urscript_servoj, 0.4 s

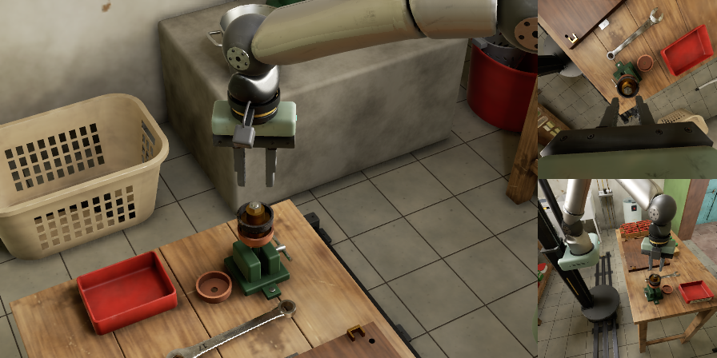R joints 28 31 -25 92 14 61 64, 419 -390 204, 0 0 -100, 87 -50 0, 30. Torso joints 512. Camera 794 378 973, -34 -66 -67, -89 46 0
servoj([0.4870, 0.5329, -0.4310, 1.6057, 0.2426, 1.0565, 1.1087])
rq_move(187)
set_torso([0.512])

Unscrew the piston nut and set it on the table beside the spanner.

servoj([0.4948, 0.5887, -0.4129, 1.6491, 0.2720, 0.9613, 1.0906])
